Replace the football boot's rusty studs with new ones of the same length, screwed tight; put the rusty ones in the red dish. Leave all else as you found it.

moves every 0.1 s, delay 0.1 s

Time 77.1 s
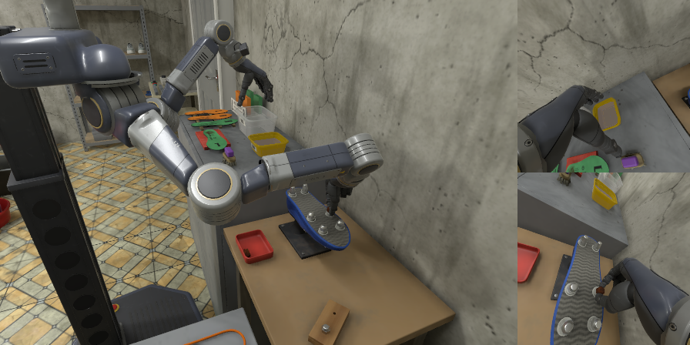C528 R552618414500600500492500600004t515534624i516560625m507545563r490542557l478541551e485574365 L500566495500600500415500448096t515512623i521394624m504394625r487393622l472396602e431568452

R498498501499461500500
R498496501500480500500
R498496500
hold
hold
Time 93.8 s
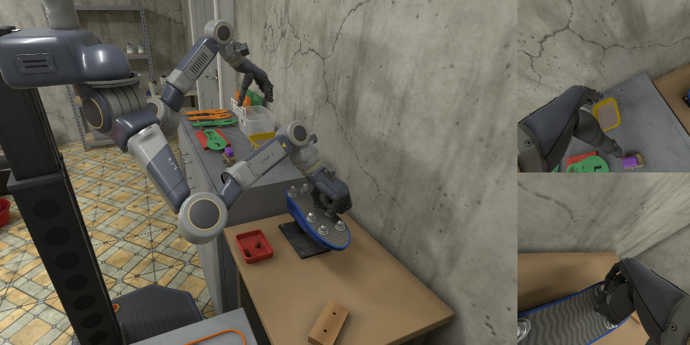C528 R551622413500600500588500452005t518533606i518560608m506545563r490543556l478542551e475594371 L500566495500600500415500448096t515512623i521394624m504394625r487393622l472396602e431568452

R498500500499526500500
hold
R498500500500501500500
hold
Rt500503499i501494498
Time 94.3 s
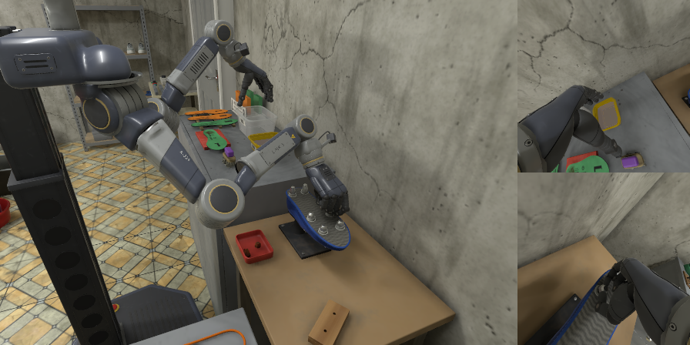C528 R551622413501600500562499422005t518533606i518560608m506545563r490543556l478542551e481592380 L500566495500600500414500448096t515512623i521394624m504394625r487393622l472396602e431568452

Rt500501499i500498499
Rt500499500i500501500
Rt500497500i500502500
Rt500496500i500504500
R499499500t499495500i499504500
Rt499494500i499507500m500499505r500498503l500499501
Ri499506500m500499506r500496505l501498505
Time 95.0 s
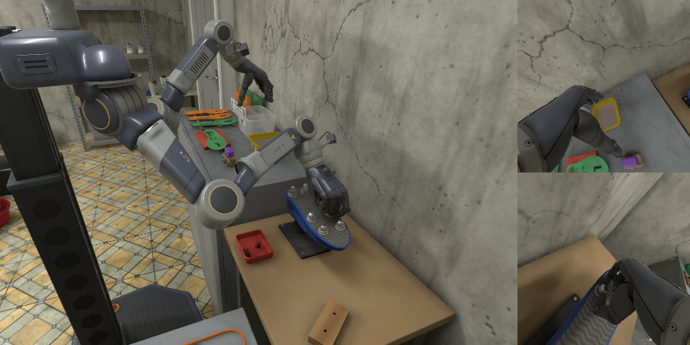C528 R551622413500600500562500422012t518528606i518564608m506545563r490543556l478541551e481593380 L500566495500600500414500448096t515512623i521394624m504394625r487393622l472396602e431568452

Rm500500506r500499505l500499504
Rm500500506r500499503l500499503
Rm500500506r500500502l500500502
Rr500500502
R499497500r500500502l501500502
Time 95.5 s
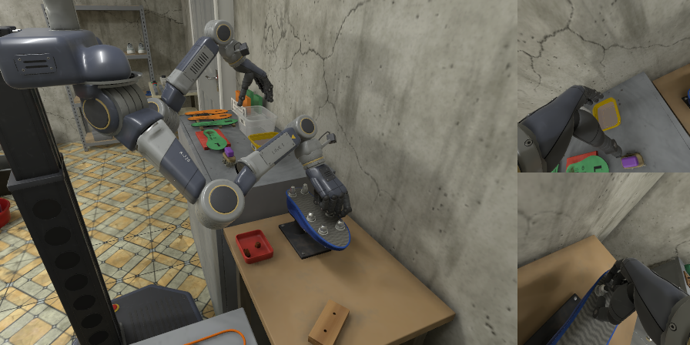C528 R551622413500600500562499422018t517524606i517570608m506544573r490540562l478540556e481592380 L500566495500600500414500448096t515512623i521394624m504394625r487393622l472396602e431568452

R499489501r500500502
R499481502r500500502l500500502
R500477503r500500502l500500502
R500479502r500500502
R500487501
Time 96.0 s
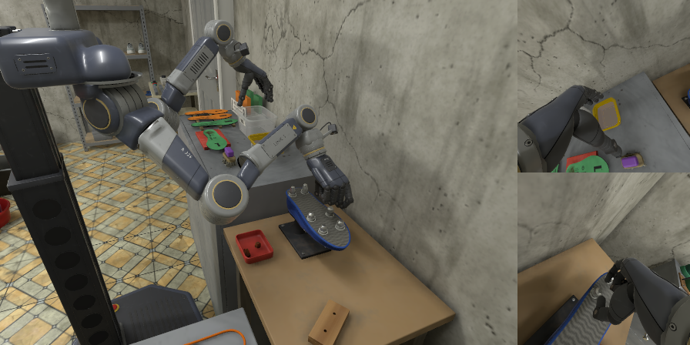C528 R551614414501600500562499422018t517524606i517570608m506544574r490541565l478539559e484590380 L500566495500600500414500448096t515512623i521394624m504394625r487393622l472396602e431568452

R499495501
Re502496499
hold
hold
hold
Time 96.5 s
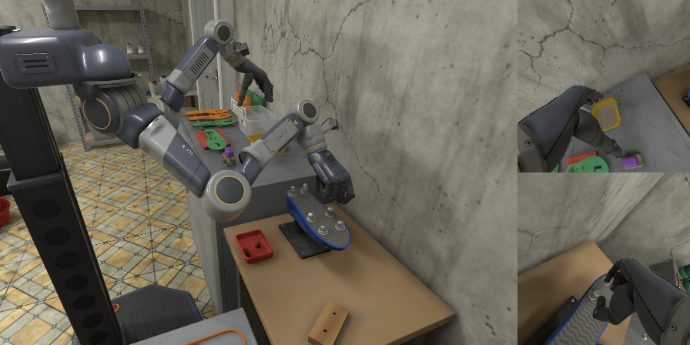C528 R551612414500600500562499422018t517524606i517570608m506544574r490541566l478540559e485588380 L500566495500600500414500448096t515512623i521394624m504394625r487393622l472396602e431568452

R498499500t500498504i499504506
Rt501489514i498514515
Rt502476518i498527516
Rt501469513i499530509
Rt500474504
Rt497486499i501509499
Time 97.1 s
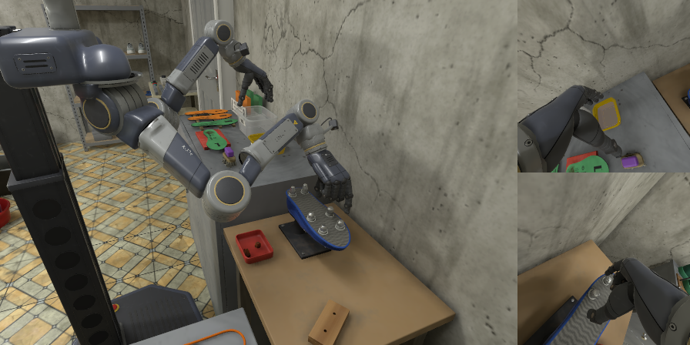C528 R551612414500600500562500422061t519497625i514601625m506544574r490541566l478540559e485588380 L500566495500600500414500448096t515512623i521394624m504394625r487393622l472396602e431568452

hold
hold
R499499500500499500500t499505501i500497501
R499500500501498501500t499511501i500488502
R499500500501496500500t499515501i500483502
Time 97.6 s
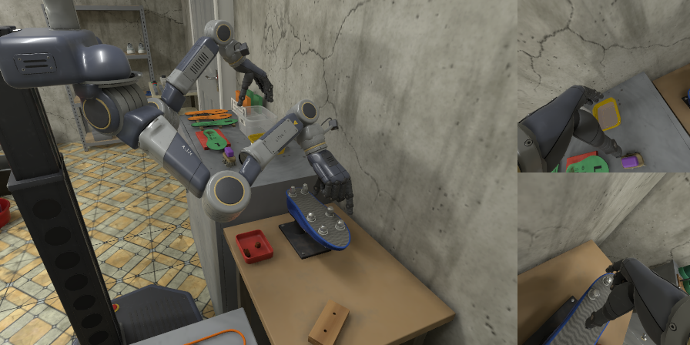C528 R551612414500600500563500422068t516491624i515604624m506544574r490541566l478540559e485588380 L500566495500600500414500448096t515512623i521394624m504394625r487393622l472396602e431568452

R498499500500494500500t500513500
R498499500500492500500t500511500i500490500
R499500501500490500500t500512500i500491500
R498500500500488500500t500514500i500490500
R498499500500486500500t500512500i500490500
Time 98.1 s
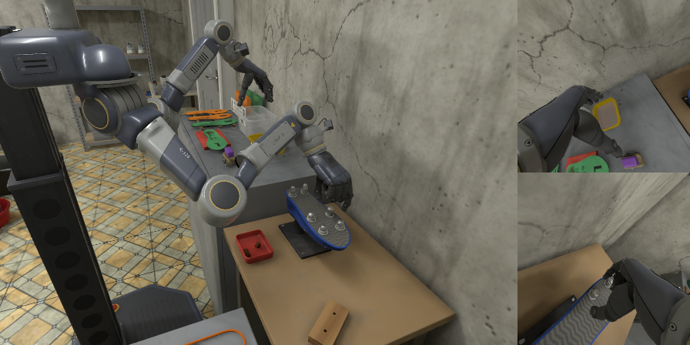C528 R551613414500600500574501433038t515511625i515583626m506544574r490541566l478540559e483589377 L500566495500600500414500448096t515512623i521394624m504394625r487393622l472396602e431568452

R499500500500485499500t500509500i500489500
R499500501500484499500t500508500
R498499500500483500500t500502500i500493500e492500487
R498499500500483500500t500503500i500495500
R499499500500483500500i500496499
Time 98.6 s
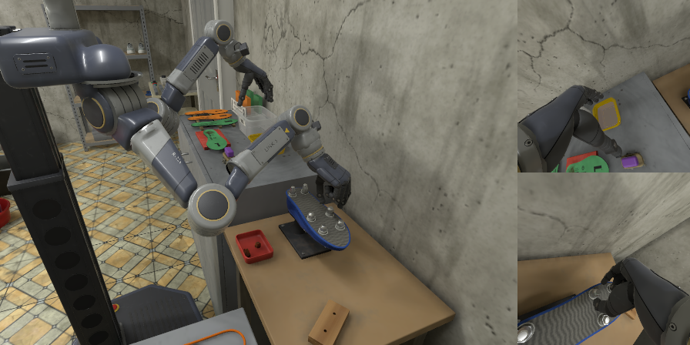C528 R551613414500600500591500458019t515523625i515570626m506544574r490541566l478540559e478590371 L500566495500600500414500448096t515512623i521394624m504394625r487393622l472396602e431568452

R499500500500482500500t501508499i501491498m500500499r500500499l501500499
R499500500500483500500t500502500i499500500m500500501r500499500l501500500
R498500500501484500500e492499489
R498499500501485499500m500500501r500500501
R499499500500486499500i500501500
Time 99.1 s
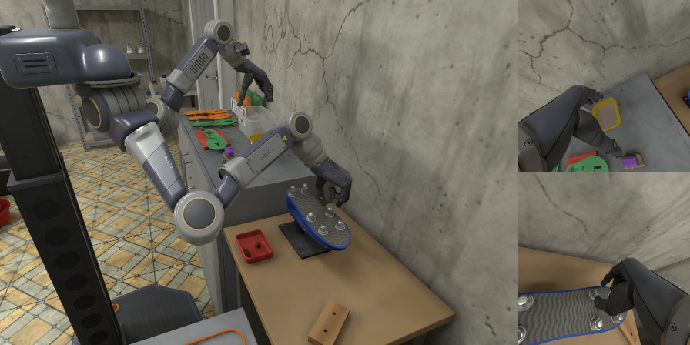C528 R551613414500600500599501489014t515527625i515567626m506544575r490540566l479539559e474591365 L500566495500600500414500448096t515512623i521394624m504394625r487393622l472396602e431568452

R499500501500487500500
R499500501500489500500
R499499500500491500500
R498499500500493500500
R498500500501495500500
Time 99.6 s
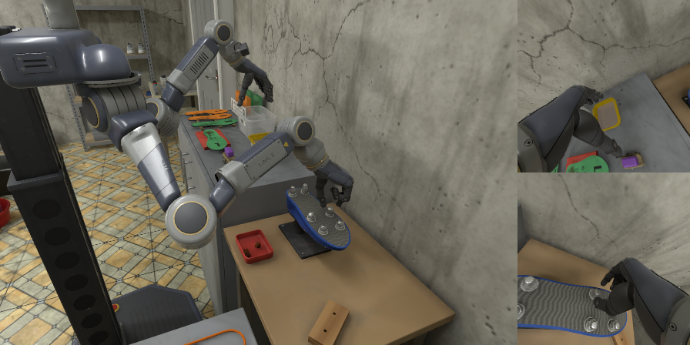C528 R552614414500600500600500510015t515526625i515567626m507544575r490540566l479540559e471591362 L500566495500600500415500448096t515512623i521394624m504394625r487393622l472396602e431568452

R498503500501497500500
R499504500
R499505501
R499505500
R498505500
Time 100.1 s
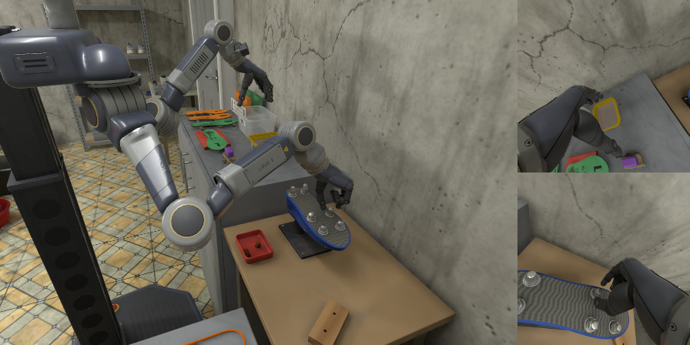C528 R551616414500600501599500514015t515526625i515567626m507544575r490540566l479540559e469592362 L500566495500600500414500448096t515512623i521394624m504394625r487393622l472396602e431568452

R498504500
R498502502
R498500508
R496499515e507497503
R490499511
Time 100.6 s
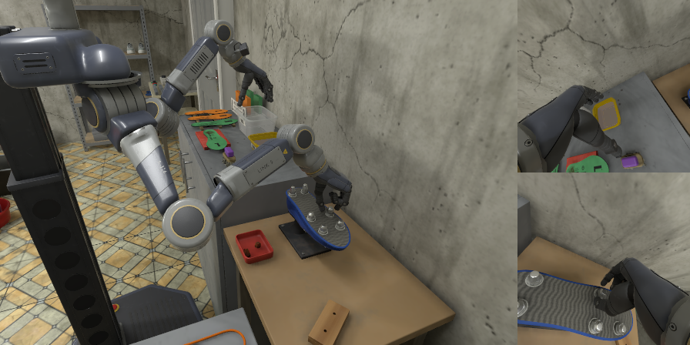C528 R551618416500600501599500514015t515526625i515567626m507544575r490540566l479540559e469593363 L500566495500600500414500448096t515512623i521394624m504394625r487393622l472396602e431568452

R486499500
R491499482
R501499471
R516499477
R524499495i500494499
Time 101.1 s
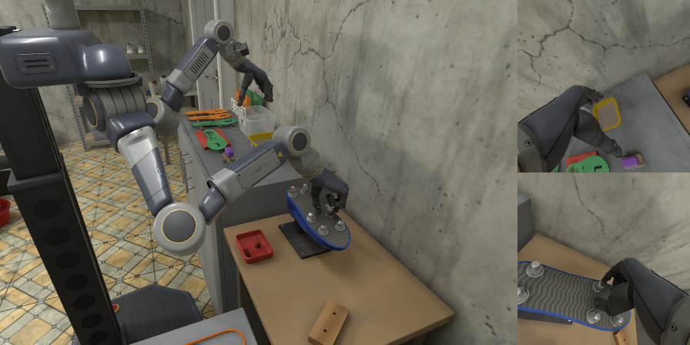C528 R549618411500600501599500514016t515526625i515570626m507544575r490540566l479540559e466594360 L500566495500600500415500448096t515512623i521394624m504394625r487393622l472396602e431568452

R515499518
R499499531e514496511
R482498523
R473498506t507507500i499500500
R482499483t502503500
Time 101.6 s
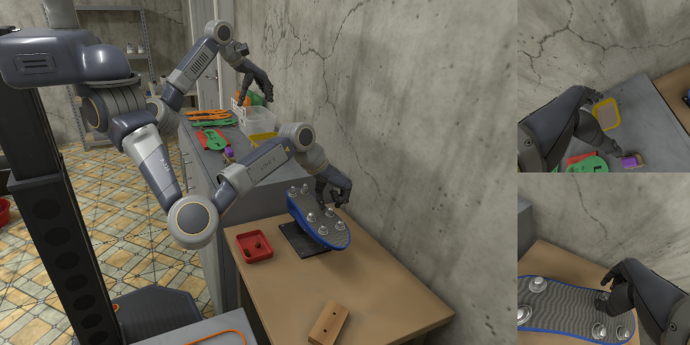C528 R550618418500600500599500514016t514525625i516567625m507544575r490540566l479540559e471592363 L500566495500600500414500448096t515512623i521394624m504394625r487393622l472396602e431568452

R498499470
R515500477
R524500495i500494499e517488503
R516499518e521489509
R499498531
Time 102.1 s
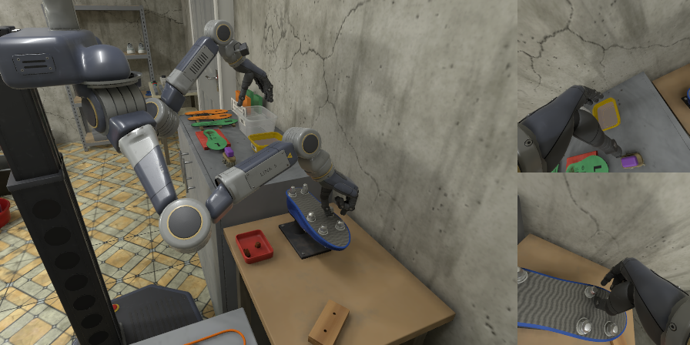C528 R555618411499600501599500514014t515527625i515567626m507544575r490540566l479540559e469592361 L500566494500600500414500448096t515512623i521394624m504394625r487393622l472396602e431568452

R481498523i501500500
R472499507t509506499i500501500
R482499483t503503499
R498499470t500501500i499500500
R516500478t499499500e503492494
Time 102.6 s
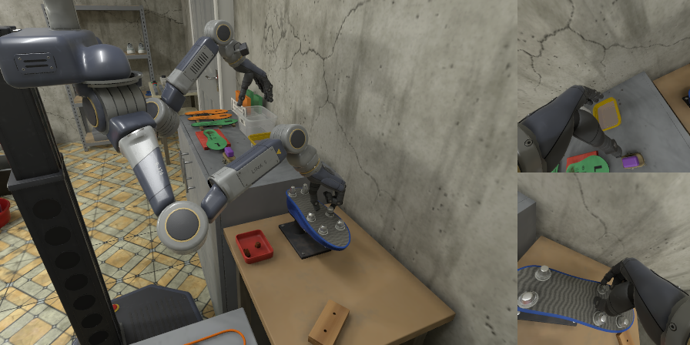C528 R548618414500600501599500515016t516527624i516572626m507544575r490540566l479540559e467594361 L500566496500600500415500448096t515512623i521394624m504394625r487393622l472396602e431568452

R524500496i500494499
R515499518
R499498530
R482498523
R472499507t509506500
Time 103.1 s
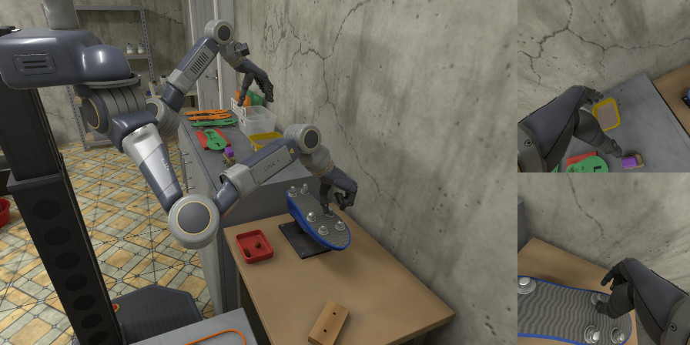C528 R554618417499600501599500514020t510521625i515567625m507544575r490540566l479540559e472591363 L500566495500600500414500448096t515512623i521394624m504394625r487393622l472396602e431568452

R481499483t503504500e482505488
R498499470t501501500
R516500477t499500500i499499500
R524500494i499494499
R515498518
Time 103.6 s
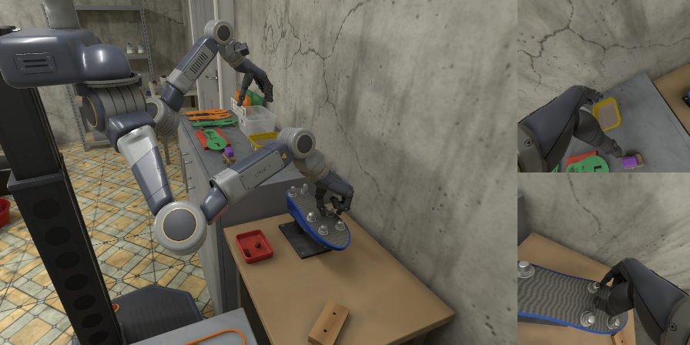C528 R552618410500600501599500514015t515526624i515568626m507544575r490540566l479540559e466593360 L500566495500600500415500448096t515512623i521394624m504394625r487393622l472396602e431568452

R499498531
R482498523e500503503
R473499506t508506500
R482499482
R498500470t501501500
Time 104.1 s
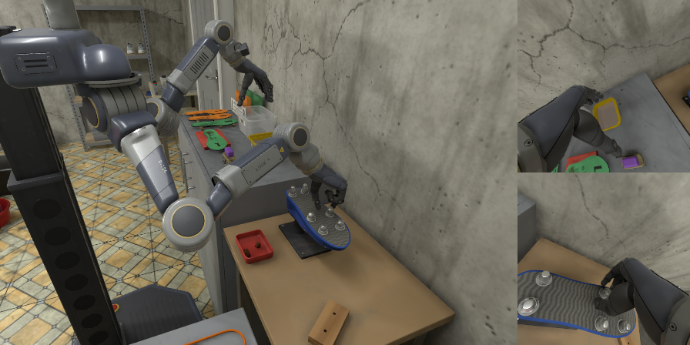C528 R548618417500600501599500514015t515526625i515567625m507544575r490540566l479540559e469593362 L500567496500600500415500448096t515512623i521394624m504394625r487393622l472396602e431568452

R515500477i500498500
R524499495i500494499
R516498518i500499500
R499499531e515496511
R481499523
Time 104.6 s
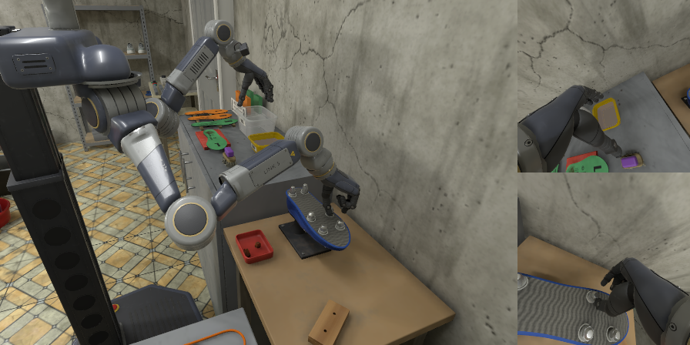C528 R555618413499600500599501513017t509523624i515567625m507544575r490540566l479540559e471591362 L500566495500600500414500448096t515512623i521394624m504394625r487393622l472396602e431568452

R472499507t508506500
R482499483
R496499472t500501500
R507500485
R510500505i500493499
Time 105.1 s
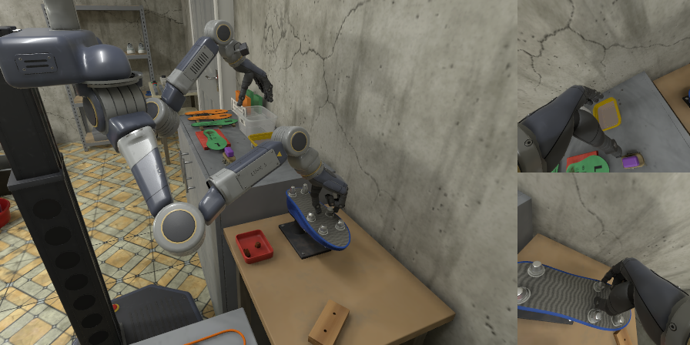C528 R549618411500600501599500514016t515527625i515571626m507544575r490540566l479540559e466594360 L500566496500600500415500448096t515512623i521394624m504394625r487393622l472396602e431568452

R507499511
Ri500499500
hold
hold
hold
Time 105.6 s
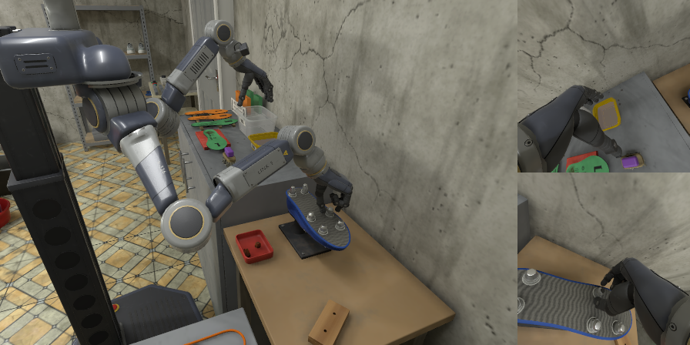C528 R551618414500600501599500514014t515526625i515567626m507544575r490540566l479540559e469593362 L500566495500600500415500448096t515512623i521394624m504394625r487393622l472396602e431568452

hold
R498499509499500500500e505496502
R495499516e507496504
R490498511
R486499500
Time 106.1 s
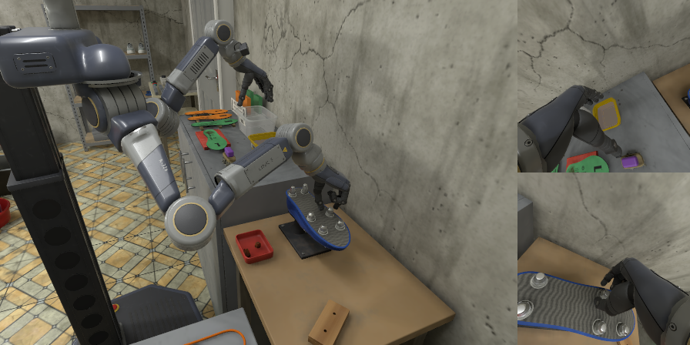C528 R550618418500600500599500514014t515526625i515567626m507544575r490540566l479540559e470592362 L500566495500600500414500448096t515512623i521394624m504394625r487393622l472396602e431568452

R491499482
R501499471
R516499477
R524499495i499493499
R516499518i500498500e520491510
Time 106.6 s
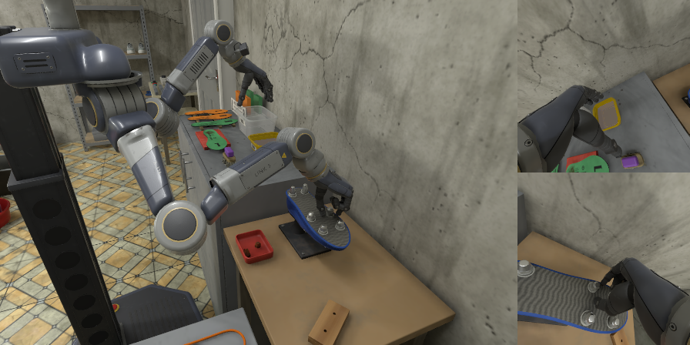C528 R552618410500600500599500514015t515526625i515568626m507544575r490540566l479540559e467593360 L500566495500600500415500448096t515512623i521394624m504394625r487393622l472396602e431568452

R500499531e514496511
R482498523e499505504
R472499508t509506500e486511496
R481499483e481508489
R498499470t501501500e486501488
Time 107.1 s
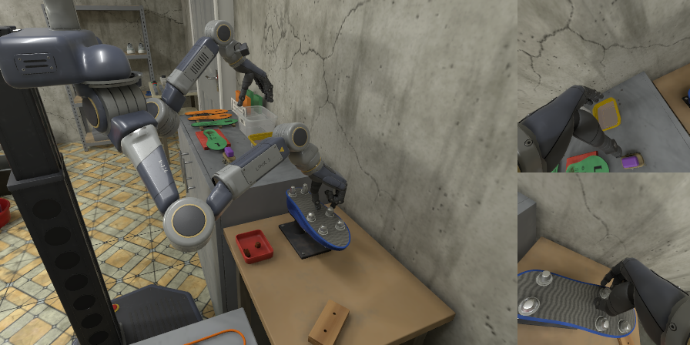C528 R548618417500600500599500514014t515526625i515567626m507544575r490540566l479540559e469593362 L500567496500600500415500448096t515512623i521394624m504394625r487393622l472396602e431568452

R516499477i499499499e502493495
R524500494i499494498e516490504
R515499518e519493511
R500498530e514498513
R482498523500500499500e499505505
